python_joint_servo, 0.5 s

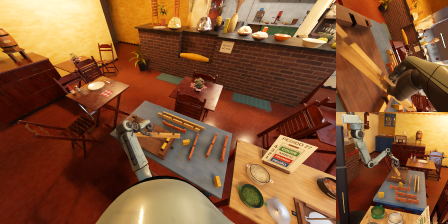R joints -23 17 102 -43 -99 18, 602 67 157, -14 -43 -89, 95 -31 0, 7, tips 16 42 148, 30 67 151, 11 70 150, -14 52 67. Torso joints 745. Base. Head -7 46. Camera 110 -10 887, 69 -8 -72, -12 -99 0
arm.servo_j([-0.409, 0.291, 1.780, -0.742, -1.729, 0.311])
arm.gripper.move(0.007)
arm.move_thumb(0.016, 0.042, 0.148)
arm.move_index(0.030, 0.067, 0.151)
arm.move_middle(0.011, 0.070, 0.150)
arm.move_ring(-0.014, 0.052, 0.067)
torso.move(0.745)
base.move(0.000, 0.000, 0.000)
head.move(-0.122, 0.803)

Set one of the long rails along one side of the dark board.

arm.servo_j([-0.531, 0.507, 1.425, -0.816, -1.867, 0.660])
arm.gripper.move(0.000)
arm.move_thumb(0.027, 0.081, 0.130)
arm.move_index(0.026, 0.045, 0.141)
arm.move_middle(0.007, 0.050, 0.139)
